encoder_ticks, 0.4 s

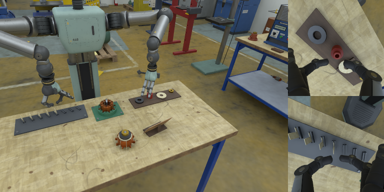R joints 110 52 -123 127 -69 0 46, 414 -255 77, 0 0 -100, -43 90 0, 15, tips 0 -17 129, 23 103 129, 0 16 131, -23 100 132. L joints 114 57 -129 113 -67 4 98, 472 333 76, 1 0 -100, -71 71 -1, 34, tips 0 27 129, 23 -103 129, 0 -25 131, -23 -103 129. Torso joints 748. Base. Camera 1402 -196 771, -73 38 -57, 43 90 5
3305,2637,646,3488,1262,2050,2567,15,0,-17,129,23,103,129,0,16,131,-23,100,132,3345,2693,580,3331,1281,2098,3158,34,0,27,129,23,-103,129,0,-25,131,-23,-103,129,748,0,0,2048

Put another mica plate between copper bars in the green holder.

3299,2643,640,3486,1263,2036,2557,15,0,-17,129,23,102,129,0,16,131,-23,103,129,3345,2693,580,3331,1281,2098,3158,34,0,27,129,23,-103,128,0,-25,131,-23,-102,128,748,0,0,2048
